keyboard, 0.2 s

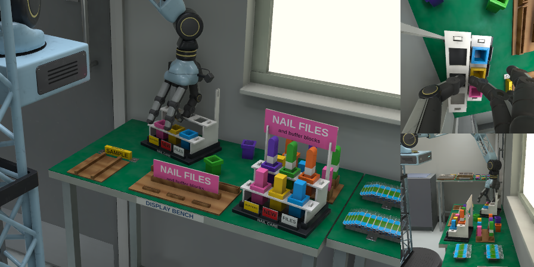R -35 717 1746, -4 100 -4, -67 -6 -74, 4, tips 0 -16 175, 30 94 176, 0 11 178, -30 107 171. Camera 1605, 1 41 91, 100 -2 0

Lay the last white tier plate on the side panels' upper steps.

> z6 thumb 0 -3 0 middle 0 4 0 ring 0 1 -1
